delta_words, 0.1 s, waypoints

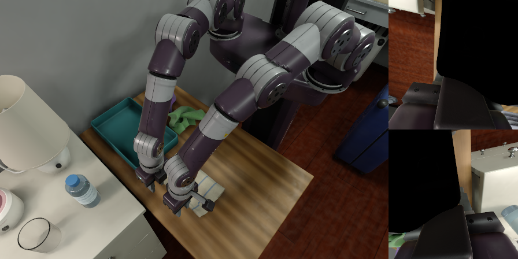R -143 730 320, -7 100 -7, -68 -10 -73, 26. L -56 730 241, -6 100 -7, 68 10 73, 26. Base. Camera 790, -2 80 60, 100 2 0

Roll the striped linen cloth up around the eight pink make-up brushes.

R down 1 tipaway 0 L left 1 down 1 tipaway 1 B501500500
